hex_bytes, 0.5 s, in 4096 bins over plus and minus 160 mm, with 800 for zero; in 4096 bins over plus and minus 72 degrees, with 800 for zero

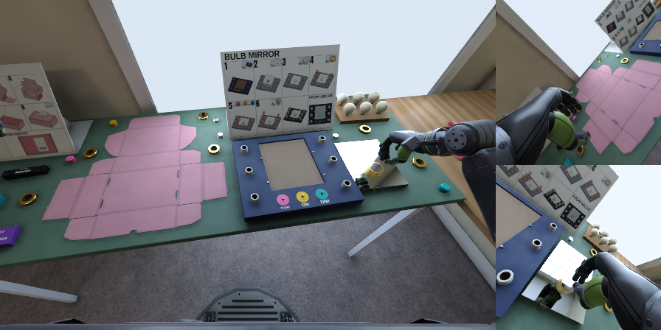R 418 486 400, 0 100 0, -10 0 100, 1, tips 16 44 118, 22 59 122, 6 61 121, -10 41 57, -22 41 51. L -482 268 265, 1 100 1, -19 1 -98, 45, tips 15 -17 124, 21 -77 125, 4 -77 125, -12 -78 122, -27 -80 109. Base. Head 0 52. Camera 578, 0 78 62, 100 0 0

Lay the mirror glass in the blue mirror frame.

AFA86E7AB7FC8087F3BDF7E06EE86481387282D80785583F8057EF85A8097E38537F37FD80780080080086D800800800800800800800800800800800800800800800800800800800800
